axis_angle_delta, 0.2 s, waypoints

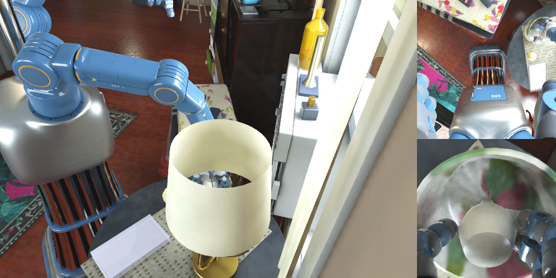R 455 -343 88, 0 0 -100, 87 -50 0, 60, tips 0 -43 116, 16 40 117, -16 40 117. L 448 -6 668, 0 0 -100, 0 -100 0, 115, tips 0 72 116, 15 -71 117, -15 -71 117. Camera 21 -1048 1001, 39 66 -64, 86 -50 1

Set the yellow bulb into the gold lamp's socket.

right position: 0.0 0.0 0.4; gripper: 6.6; thumb: 0.0 -0.3 0.0; index: 0.0 0.4 0.0; middle: 0.0 0.4 0.0
left position: 0.0 0.0 0.0
